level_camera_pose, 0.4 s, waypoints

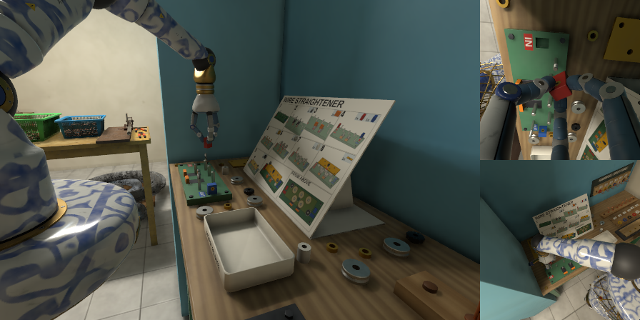R -112 159 778, 1 100 2, 99 0 -12, 17, tips 0 -15 146, 15 9 146, -15 9 147. Base. Camera 280, 0 29 96, 100 -1 0
R472540445501600502599500488017t500500500i500500500m500500500 B500500500

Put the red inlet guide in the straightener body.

R461542449501600501583500444003t500512494i485492492m516488490
